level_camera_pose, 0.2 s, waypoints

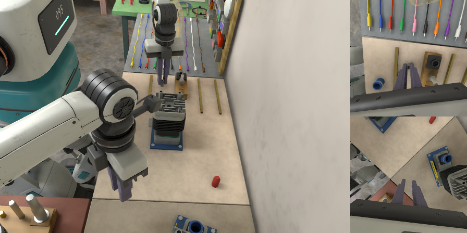R -72 506 282, 0 100 0, 61 0 -79, 22. L 1 615 809, 0 100 0, 97 0 25, 10. Base. Camera 644, 6 70 71, 100 -8 0
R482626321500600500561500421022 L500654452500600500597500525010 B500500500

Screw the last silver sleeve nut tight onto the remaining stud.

L501646450500600500595500532000
